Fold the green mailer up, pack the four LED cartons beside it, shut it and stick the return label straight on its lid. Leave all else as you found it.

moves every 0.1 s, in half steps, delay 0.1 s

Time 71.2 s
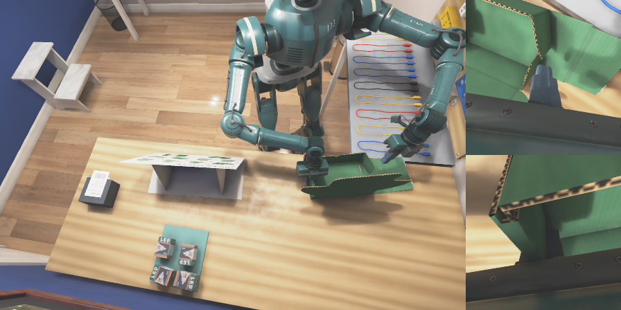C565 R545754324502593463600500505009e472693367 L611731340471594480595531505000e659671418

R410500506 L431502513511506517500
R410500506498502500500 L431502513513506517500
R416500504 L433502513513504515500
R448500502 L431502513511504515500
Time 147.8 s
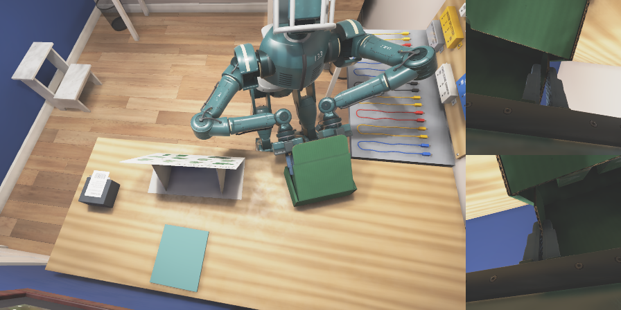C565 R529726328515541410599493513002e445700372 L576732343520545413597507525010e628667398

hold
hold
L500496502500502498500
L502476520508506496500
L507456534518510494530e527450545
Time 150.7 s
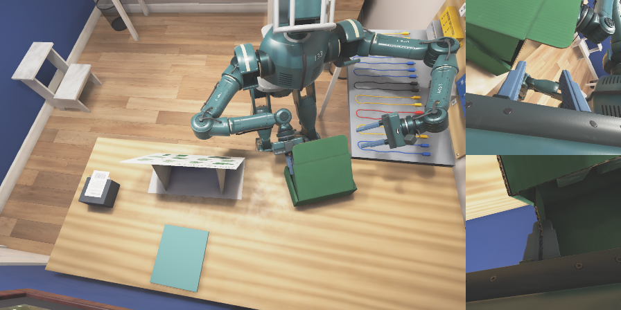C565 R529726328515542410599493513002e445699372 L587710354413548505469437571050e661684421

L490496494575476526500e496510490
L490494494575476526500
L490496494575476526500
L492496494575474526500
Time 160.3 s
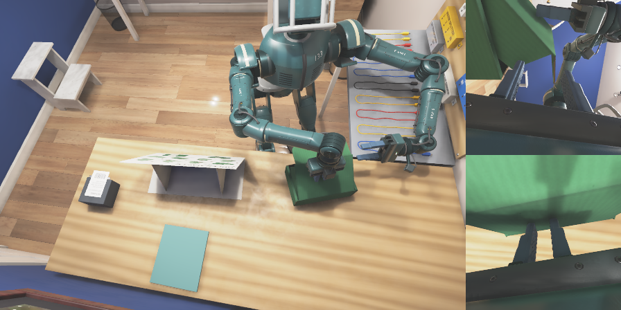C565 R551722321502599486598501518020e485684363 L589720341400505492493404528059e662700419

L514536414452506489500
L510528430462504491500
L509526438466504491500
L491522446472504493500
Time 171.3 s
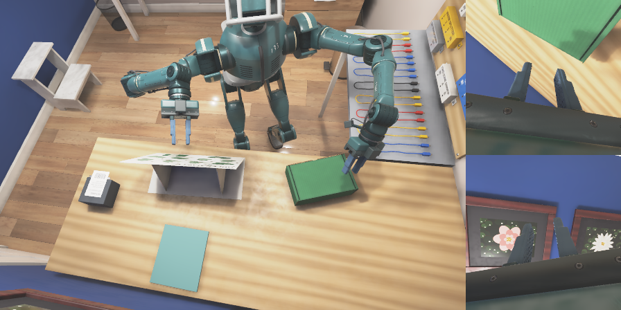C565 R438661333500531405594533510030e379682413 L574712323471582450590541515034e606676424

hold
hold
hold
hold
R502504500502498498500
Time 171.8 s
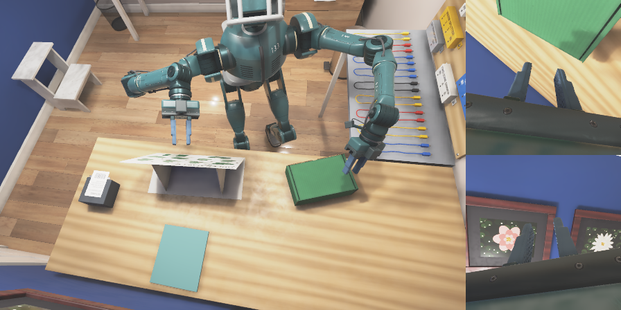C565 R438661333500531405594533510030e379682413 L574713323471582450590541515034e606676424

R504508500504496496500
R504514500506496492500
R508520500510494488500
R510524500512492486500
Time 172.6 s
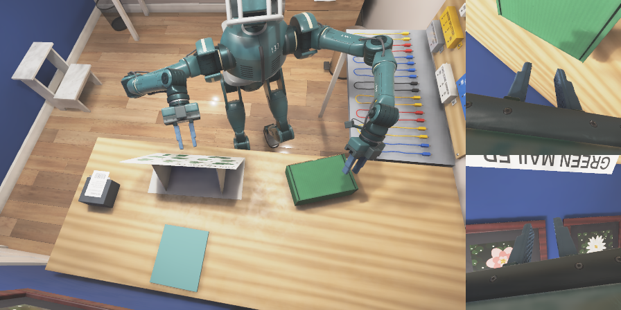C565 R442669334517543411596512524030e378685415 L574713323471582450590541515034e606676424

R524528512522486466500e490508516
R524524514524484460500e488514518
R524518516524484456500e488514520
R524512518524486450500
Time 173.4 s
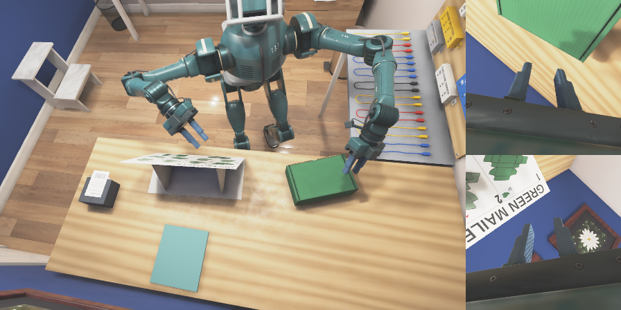C565 R451674340564542436573440534030e373691422 L574713323471582450590541515034e606676424

R490456510529496428500
R476448504529500424500
R460440498529504422500
R442436490529506420500
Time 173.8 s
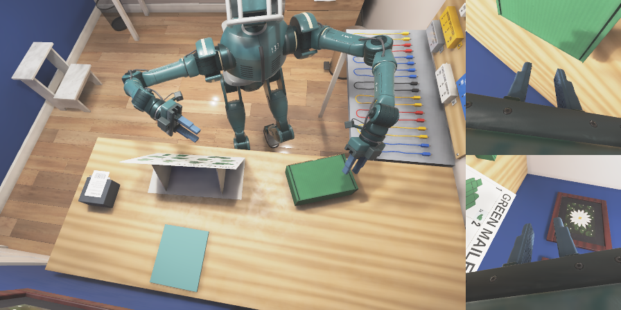C565 R448665342581514443528406517030e370696428 L574713323471582450590541515034e606676424

R424438481529510416500
R404442473531514414500
R384452469533516414500
R368464469531518414500
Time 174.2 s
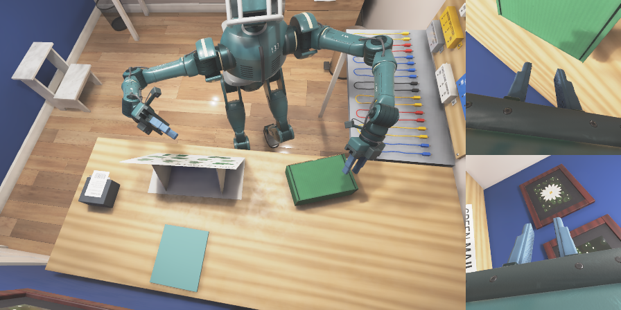C565 R430652338573478435467406496030e368699436 L574713323471582450590541515034e606676424

R354480467531520414500
R344496469533520414500
R336516473533522414500
R334536481533524414500
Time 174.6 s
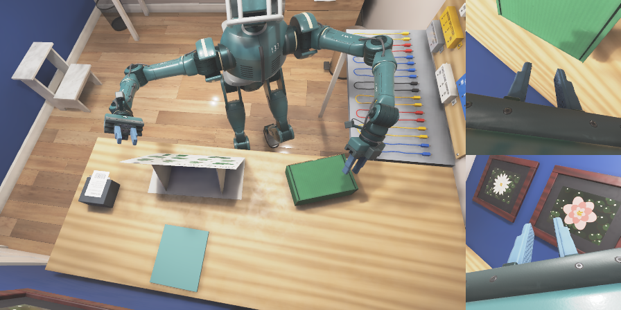C565 R398649331540458419417447486030e367702443 L574713323471582450590541515034e606676424

R336554489533524416500
R344570499531524418500
R354584507531522420500e502514536
R366594515529520422500e502512536
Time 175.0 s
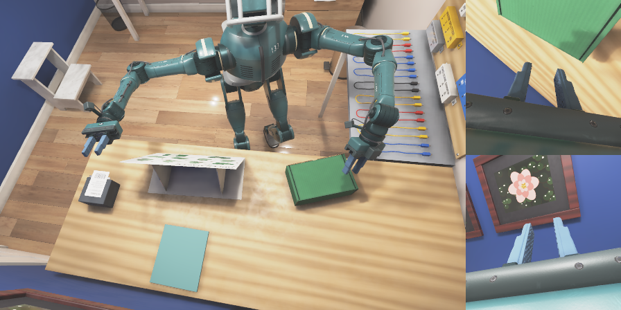C565 R363662329500466406400508497030e366706451 L574713323471582450590541515034e606676424

R378606525531520424500e502508536
R394608533529518426500e502506532
R416602537525516430500e504506534
R432602541523514434500e504508530
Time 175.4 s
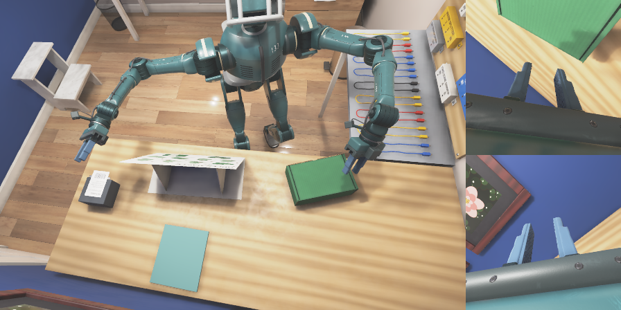C565 R338684335475494403420558517030e367708459 L574713323471582450590541515034e606676424

R446598544520514438500e504506526
R460590544518512442500e504504524
R470582544516510446500e504500524
R478574544514508450500e504502522
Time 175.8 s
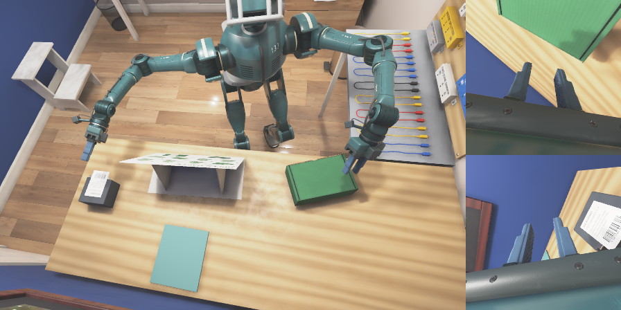C565 R327705345470521407456583533030e368709465 L574713323471582450590541515034e606676424

R488564540512506454500
R494554536510504458500
R498544532510504464500
R502538530508502468500
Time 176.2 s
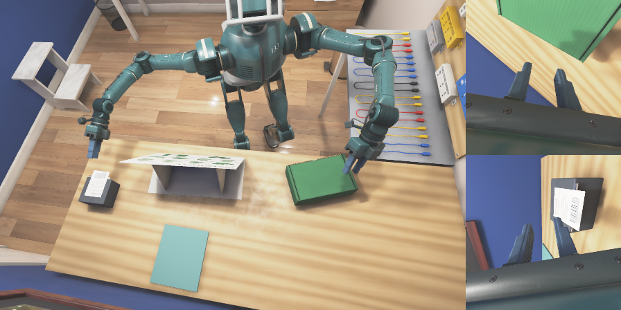C565 R325718353476538411487590542030e369710470 L574713323471582450590541515034e606676424

R504530526506502472500
R502524520504502478500e502494510
R502518514504502484500
R504512510502500488500
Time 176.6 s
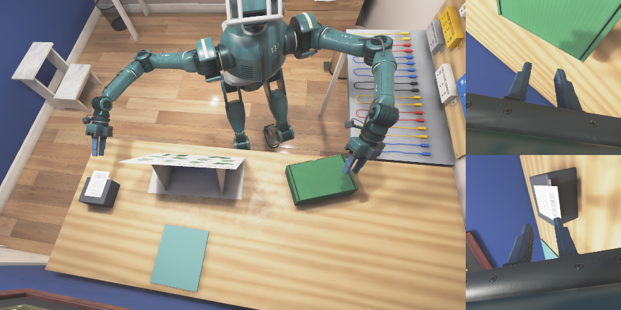C565 R325724358482545413504589545030e369710472 L574712323471582450590541515034e606676424

R502506506
R500502502500500498500
hold
hold
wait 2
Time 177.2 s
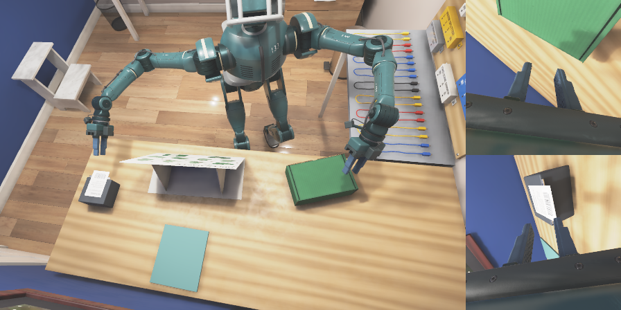C565 R325725359484547413508588546030e370710473 L574713323471582450590541515034e606676424

R496532482480498502500
R494560464462496506500
R488564456462498506500
R492548452470500506500
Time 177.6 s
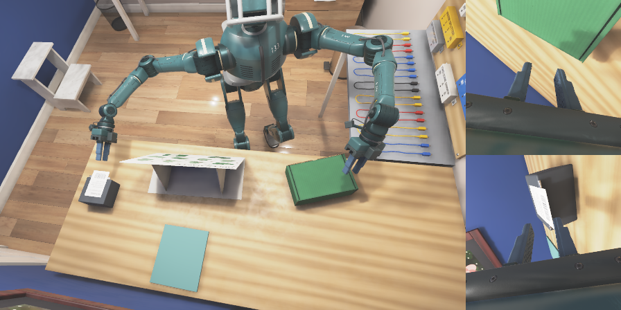C565 R325734354485531406505595530030e371718472 L574713323471582450590541516034e606676424

R494528448484500504500
R492514450496500502470
R494504468500500500500
hold
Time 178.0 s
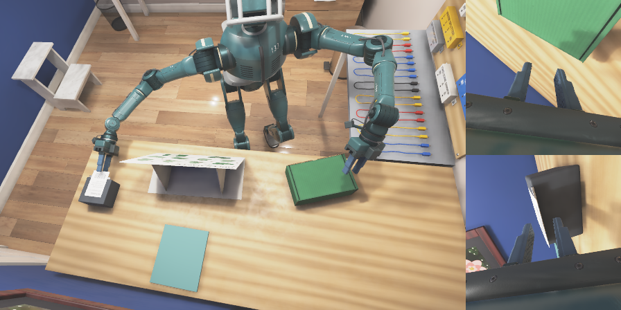C565 R323739344484521403503598521025e373730461 L574713323471582450590541516034e606676424

R500500500
hold
hold
hold
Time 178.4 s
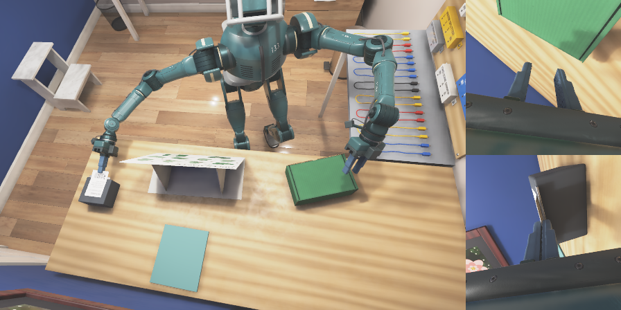C565 R323737343484520403502598519000e372730460 L574712323471582450590541515034e606676424

hold
R502490512500500498500e498490516
R504468524496500500500e498486528
R506444540e498480542
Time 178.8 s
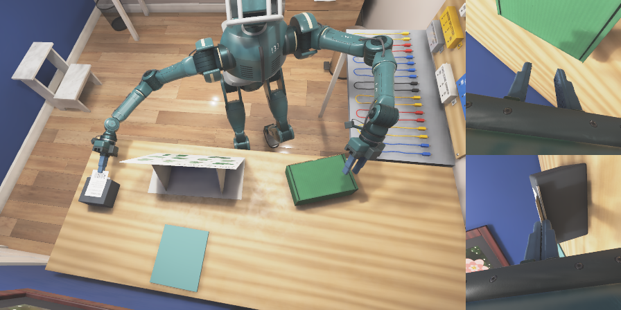C565 R323736344484519403503598518000e373730460 L574713323471582450590541516034e606676424

R508436544e498472546
R514426536500502500500
R520412528498504500500
R526400520494506500500
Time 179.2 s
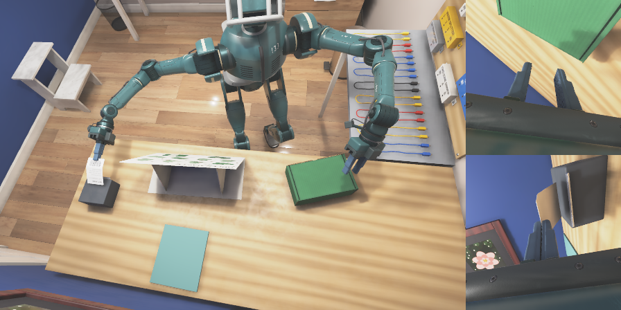C565 R325721353483517403502599517000e372723470 L574713323471582450590541515034e606676424

R530392512494510500500
R536386508494510502500
R544388502492508502500e500424522
R560408486e498452502
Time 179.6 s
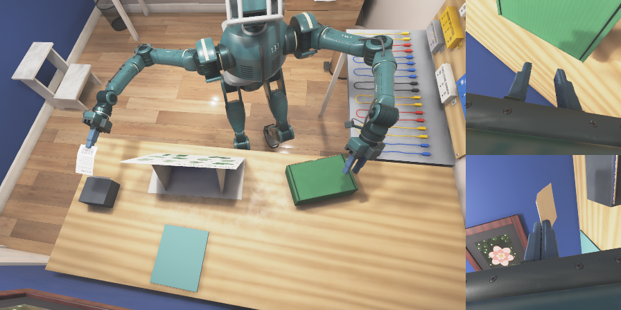C565 R332697356476512404502599512000e371707478 L574713323471582450590541515034e606676424

R582432469496500500500e492484482 Le500500500
R594444461496498500500e488508464 Le500500500
R596444459496498500500e486514452
R596444459496498500500e484506442
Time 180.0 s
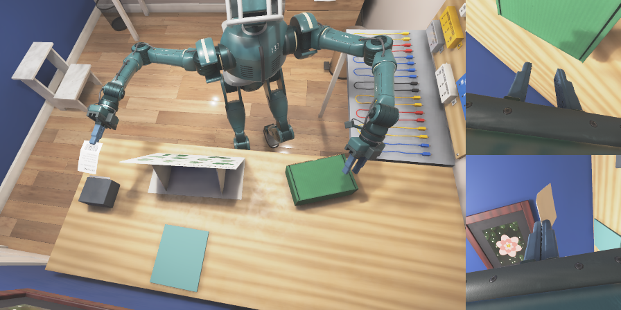C565 R350682349476509403502600509000e369702475 L574713323471582450590541516034e606676424

R598448457498496500500e487500434
R602458459498496500500
R606466461498496502500
R610480463498494502500
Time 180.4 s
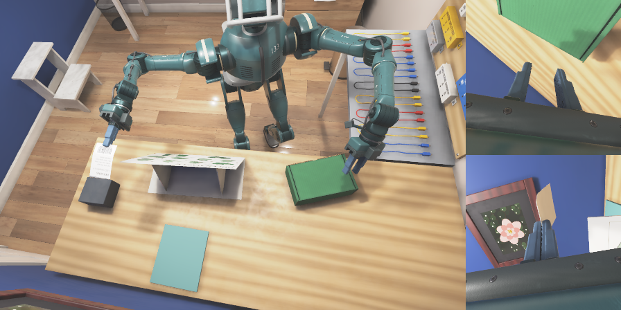C565 R372671340478507403502600507000e366702461 L574712323471582450590541515034e606676424

R612488461500492500500
R612492463500492500500
R614492463500492500500
R614492463500492500500
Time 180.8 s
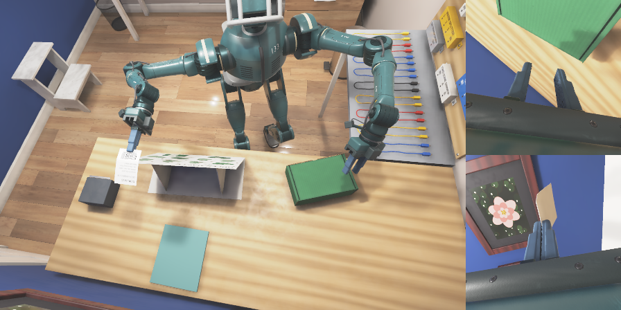C565 R396669332483507402501600507000e367699444 L574713323471582450590541516034e606676424

R614494465500492500500e527484402
R614496475500492500500e533482410
R616498485500490500500e535484418
R618500493500488500500e539486422
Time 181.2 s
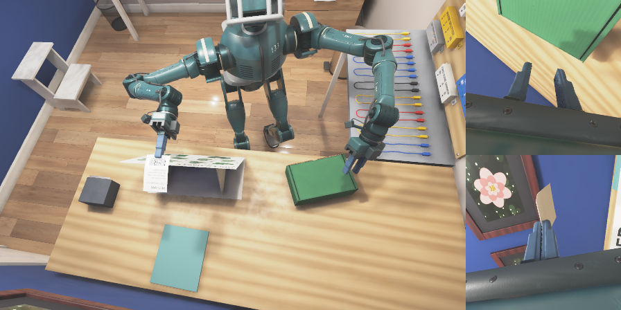C565 R421667326489507401501600507000e372696423 L574713323471582450590541515034e606676424

R620504497500486500500e545486424
R618506499500486500500e551486426
R618506501500486502500e555488428
R620504501500486502500e563486428
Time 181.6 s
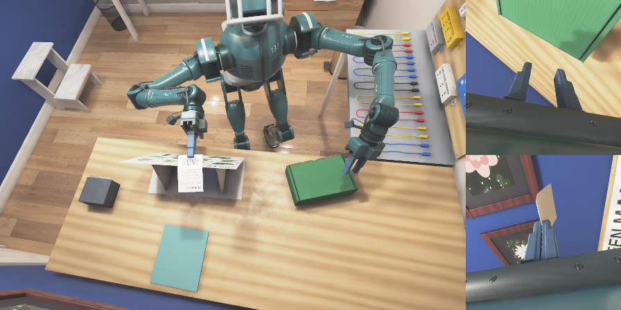C565 R447668325499507400500600507000e381693407 L574713323471582450590541516034e606676424

R620504501500486500500e571486431
R620506501500486500500e577488435
R618508501500486500500e580490441
R614522505502490500500e582492447
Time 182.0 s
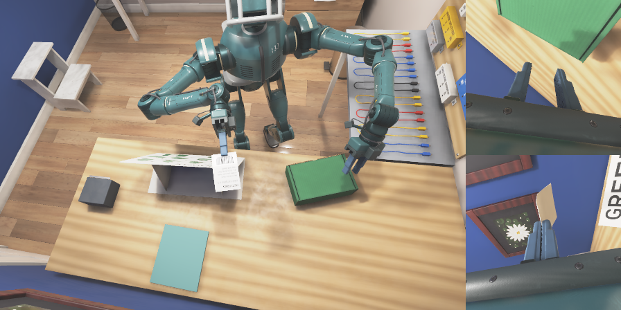C565 R474669325509507401499600507000e396691392 L574713323471582450590541516034e606676424

R610538511502494500500e580496453
R608546515502494500500e588506457
R606550519e592514461
R606554519502496500500e594516467
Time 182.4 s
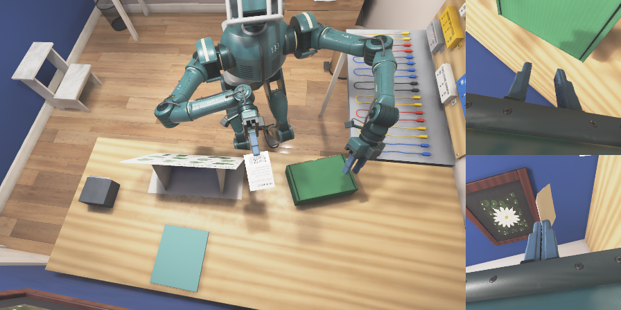C565 R498677328514509401499600508000e414690381 L574713323471582450590541516034e606676424

R606554517502496500500e592512475
R604556517502496500500
R602560517502496500500
R592572513504498500500
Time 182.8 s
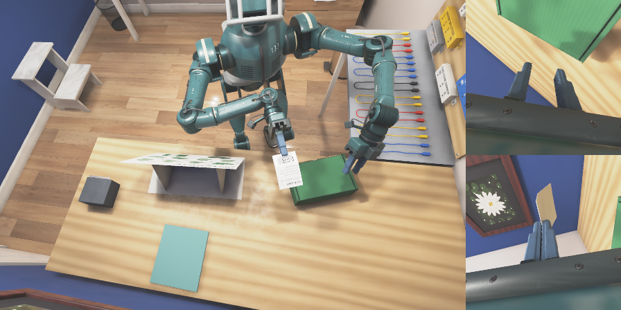C565 R520689332517510402498600510000e435694376 L574713323471582450590541516034e606676424

R582584509
R576590507504500500500
R576592509e576542511
R576594509502498502500e572538515
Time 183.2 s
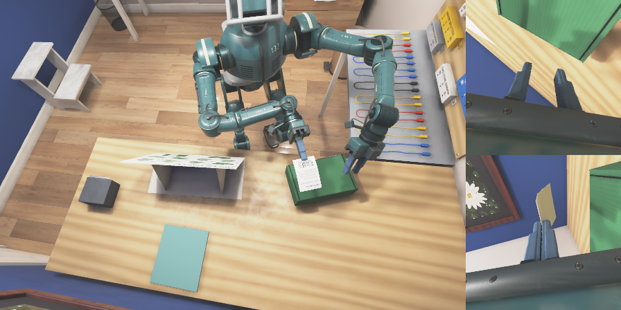C565 R538707334516513402498599512000e453702375 L574713323471582450590541516034e606676424

R572586509502498502500
R544554504
R516518502502500500500
hold
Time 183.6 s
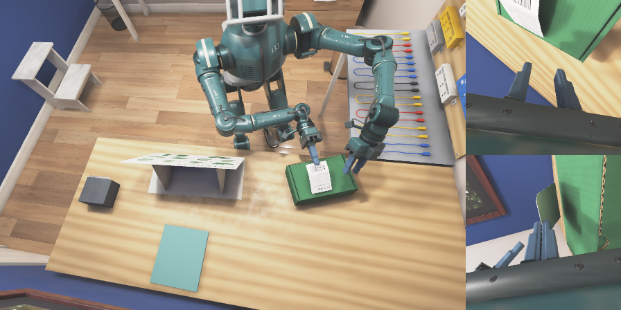C565 R550722335517513402497599513000e466710379 L574713323471582450590541516034e606676424

hold
R498522506500502500500 L468528490512506484500
R498544512 L438554480524512466500
R496550512500502500500 L420570475528514458500
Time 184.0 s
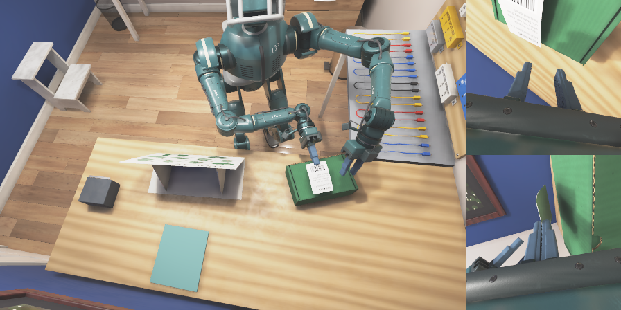C565 R551725336516514402497599514000e467711379 L570716322476586456593533515034e603676421

R498542510 L428570479524512460500
R500524508 L440570486518510464500
R500510502 L454568490512506470500
L474556494
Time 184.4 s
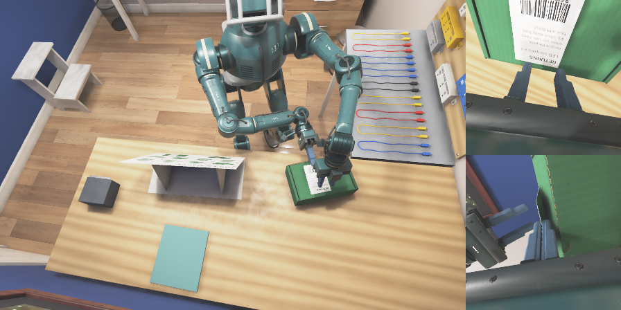C565 R550732338515514402497599513000e467716380 L556731318499596472599504510034e578679407

R502498500500500500512 L492540498500502494500
L502520500
L500508500500500500500
L500508500
